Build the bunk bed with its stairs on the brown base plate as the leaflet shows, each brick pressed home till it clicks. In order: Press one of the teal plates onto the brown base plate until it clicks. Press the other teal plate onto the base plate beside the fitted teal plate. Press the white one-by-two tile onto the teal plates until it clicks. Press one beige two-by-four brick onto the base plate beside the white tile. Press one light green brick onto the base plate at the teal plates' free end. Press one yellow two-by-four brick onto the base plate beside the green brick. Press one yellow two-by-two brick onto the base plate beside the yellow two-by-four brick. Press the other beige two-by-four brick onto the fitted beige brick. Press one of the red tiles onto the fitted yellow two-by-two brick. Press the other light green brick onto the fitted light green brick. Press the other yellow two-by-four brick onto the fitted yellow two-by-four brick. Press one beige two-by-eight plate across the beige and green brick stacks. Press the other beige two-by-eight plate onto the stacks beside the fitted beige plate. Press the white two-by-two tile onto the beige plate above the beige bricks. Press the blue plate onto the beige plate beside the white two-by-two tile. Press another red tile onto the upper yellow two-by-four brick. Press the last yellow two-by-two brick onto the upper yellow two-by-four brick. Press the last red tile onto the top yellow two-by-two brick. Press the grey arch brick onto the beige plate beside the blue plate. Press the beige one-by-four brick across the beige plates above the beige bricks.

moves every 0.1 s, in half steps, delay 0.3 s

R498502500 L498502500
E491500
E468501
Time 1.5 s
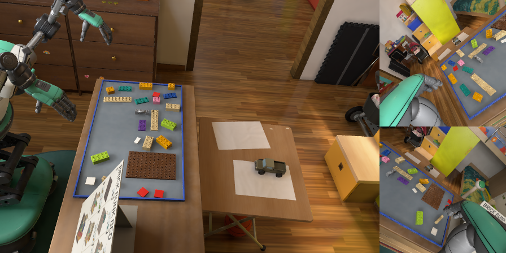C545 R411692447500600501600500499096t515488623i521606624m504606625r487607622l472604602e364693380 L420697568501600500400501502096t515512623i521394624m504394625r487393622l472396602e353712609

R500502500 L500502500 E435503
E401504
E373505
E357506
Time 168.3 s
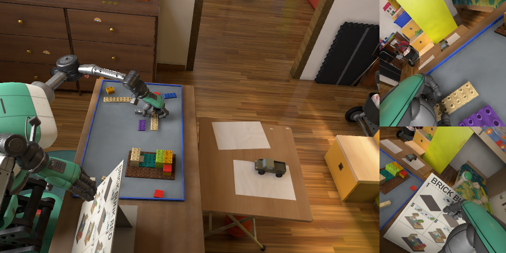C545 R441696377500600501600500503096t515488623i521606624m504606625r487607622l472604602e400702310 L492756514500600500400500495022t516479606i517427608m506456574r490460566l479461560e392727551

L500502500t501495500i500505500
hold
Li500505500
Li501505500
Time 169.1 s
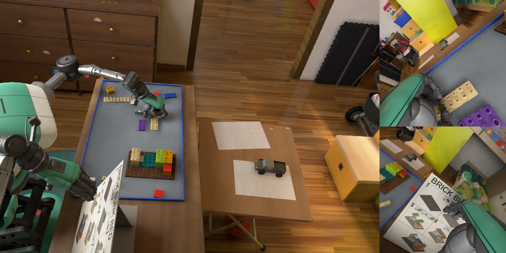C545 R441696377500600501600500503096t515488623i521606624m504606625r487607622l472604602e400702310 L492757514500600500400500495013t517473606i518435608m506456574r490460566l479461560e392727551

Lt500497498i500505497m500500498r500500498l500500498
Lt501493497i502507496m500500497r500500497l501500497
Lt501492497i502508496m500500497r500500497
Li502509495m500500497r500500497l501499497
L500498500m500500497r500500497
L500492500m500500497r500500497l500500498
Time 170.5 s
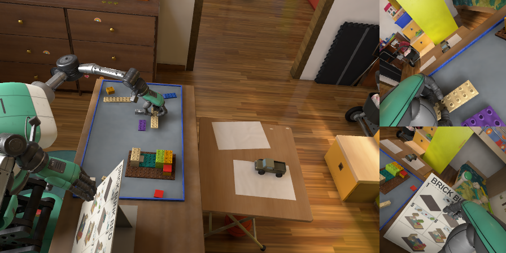C545 R441696377500600501600500503096t515488623i521606624m504606625r487607622l472604602e400702310 L492753514501600500400501495010t518472607i518437608m507456565r491459558l479459553e392726550

L499482486500512500500m500500499r500499499l500499499
L501478472500522500500
L501478463499530502500
L503480457499534502500
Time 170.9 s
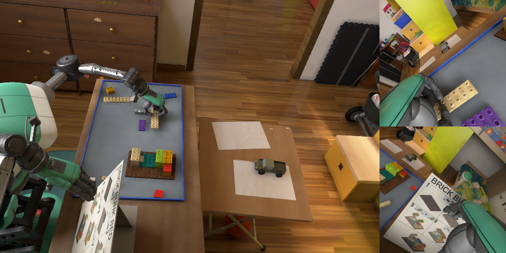C545 R441696377500600501600500503096t515488623i521606624m504606625r487607622l472604602e400702310 L492752514501600500400501497011t518472607i518437608m507455563r490458557l478459551e393726550

L502482454500538500500
L501484452500538500500
L501486452499538502500e529486487
L501488452501538503500
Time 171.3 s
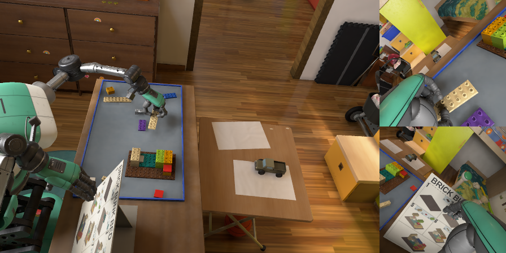C545 R441696377500600501600500503096t515488623i521606624m504606625r487607622l472604602e400702310 L492747507500600500401500516011t518472607i518437608m507455562r490458556l478458551e396725549

L501488452500538500500
L501490452500538500500
L502492454499538502500t499492496r500499500
L503492453499540502500
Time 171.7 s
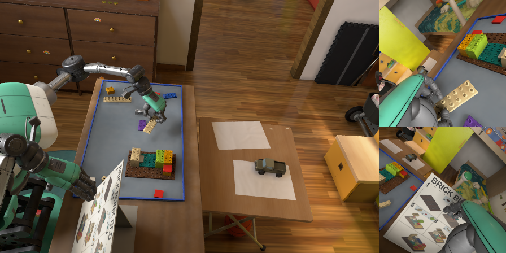C545 R441696377500600501600500503096t515488623i521606624m504606625r487607622l472604602e400702310 L492744498499600500408499539011t518472607i518437608m507455562r490458556l478458551e401724547

L501492452499538502500
L501492452500538500500
L501492452500538500500
L501496452500538500500e536486473
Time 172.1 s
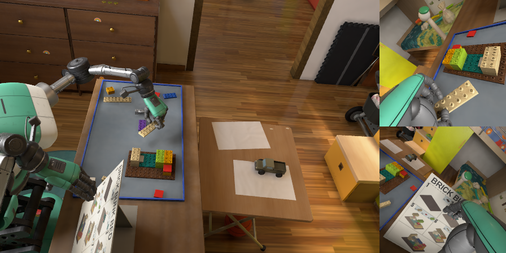C545 R441696377500600501600499503096t515488623i521606624m504606625r487607622l472604602e400702310 L492742487498600501425498566011t517472607i518437608m507455562r490457556l478458551e407724543

L501496452500538500500e538486469
L501494452502538501500
L501496452502538501500
L501500452500538500500
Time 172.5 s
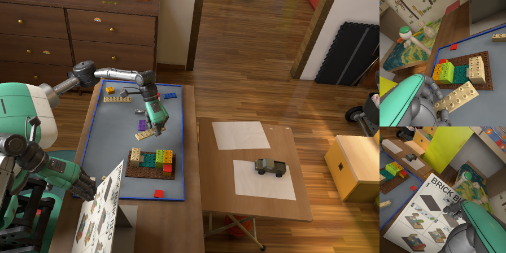C545 R441696377500600501600500503096t515488623i521606624m504606625r487607622l472604602e400702310 L492740477498600502445497584011t517472607i518437608m507455562r490457556l478458550e414723538

L501500452500538500500
L502500454500538500500
L502502454502536501500
L500510462502530501500
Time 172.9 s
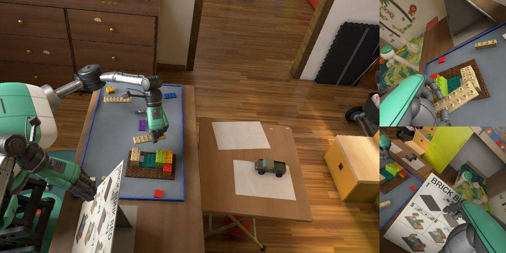C545 R441696376500600501600500503096t515488623i521606624m504606625r487607622l472604602e400702310 L492739467499600504470496595011t517472607i518437608m507455562r490457556l478458550e422722530

L501514472500522500500
L499518486500512500500
L499518495
L500514500
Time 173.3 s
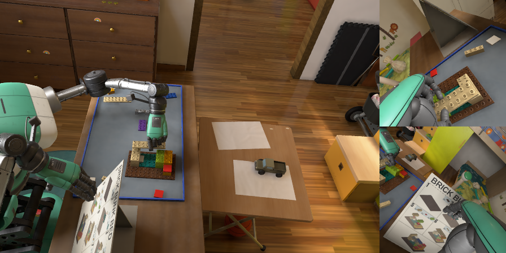C545 R441696376500600501600500503096t515488623i521606624m504606625r487607622l472604602e400702310 L492739457499600505496495600011t517472607i518437608m507455562r490457556l478458550e429722521

L500508500
L500504500
hold
L499502502
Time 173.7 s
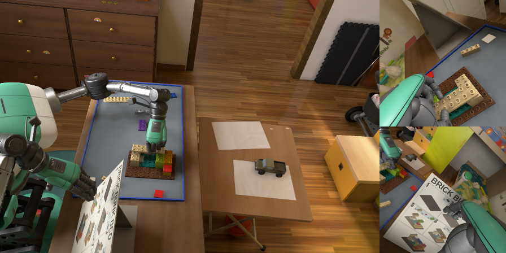C545 R441696377500600501600500503096t515488623i521606624m504606625r487607622l472604602e400702310 L492742455499600505501495600011t517472607i518437608m507455562r490457556l478458550e430724520

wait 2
L497506501497498501500
L496512502496498502500e496496507
L496516502
L498514499
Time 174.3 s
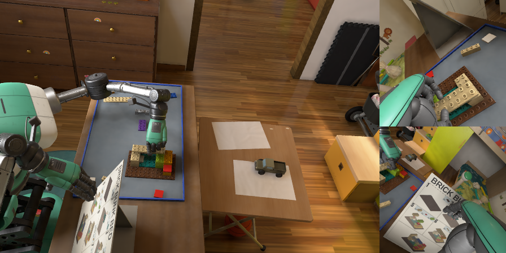C545 R441696377500600501600500503096t515488623i521606624m504606625r487607622l472604602e400702310 L492743456499600505501495600011t517472607i518437608m507455562r490457556l478458550e430724520

hold
L500508500
hold
hold
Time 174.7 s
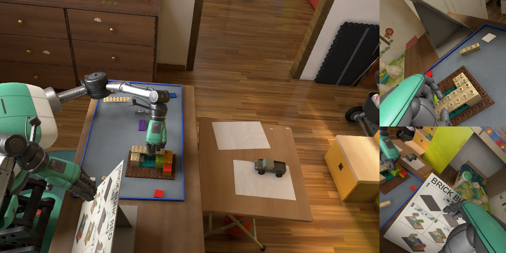C545 R441696377500600501600500503096t515488623i521606624m504606625r487607622l472604602e400702310 L491745456498600503500497600011t517472607i518437608m507455562r490457556l478458550e429724521

L500502500
L500498500
L500498500500498500500
L499498497500496500500
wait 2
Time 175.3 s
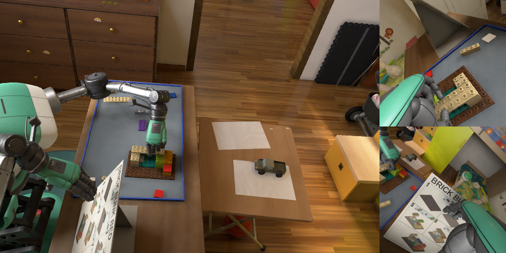C545 R441696376500600501600500503096t515488623i521606624m504606625r487607622l472604602e400702310 L491745456498600503500497600011t517472607i518437608m507455562r490457556l478458550e429724521

L500504500
L499508502
L499510502
L500508500
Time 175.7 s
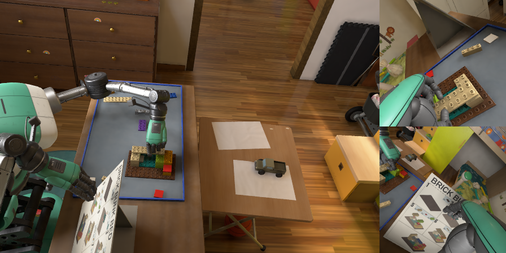C545 R441696377500600501600500503096t515488623i521606624m504606625r487607622l472604602e400702310 L491744455498600503498497600011t517472607i518437608m507455562r490457556l478458550e429724521

L500510500
hold
hold
L500502500
